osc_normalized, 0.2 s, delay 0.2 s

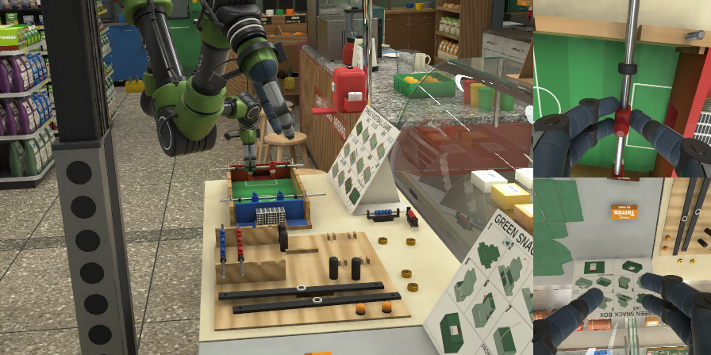R 345 -664 1306, 35 2 -94, -6 100 0, 36, tips 0 -27 145, 12 26 147, -12 26 147. L 338 485 892, 1 -6 -100, 0 100 -6, 8, tips 0 14 145, 12 -12 147, -12 -12 147. Base. Camera 234 -1723 1559, 7 95 -31, 100 -8 -4

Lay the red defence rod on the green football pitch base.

[0.000, 0.000, 0.000, 0.000, 0.000, 0.000, 0.44, 0.000, 0.000, 0.000, 0.000, 0.000, 0.000, 0.000, 0.000, 0.000, 0.001, -0.002, -0.028, 0.000, 0.000, 0.000, 1.00, 0.000, 0.000, 0.000, 0.000, 0.000, 0.000, 0.000, 0.000, 0.000, 0.000, 0.000, 0.000]
